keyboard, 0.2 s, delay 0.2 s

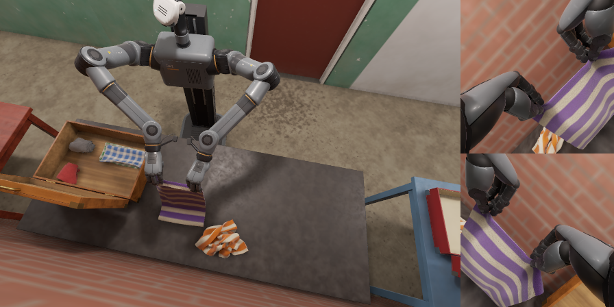R -280 915 260, -4 92 -39, 6 -38 -92, 0, tips 17 39 124, 24 52 125, 6 52 125, -13 48 121. L -129 912 232, -6 92 -38, 36 38 85, 0, tips 15 -39 124, 24 -54 126, 6 -52 126, -13 -48 121. Base. Camera 1999, 2 92 39, 100 -3 0

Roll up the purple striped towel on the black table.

R> d2 f15 w14 i1 L> d2 f15 w14 i1
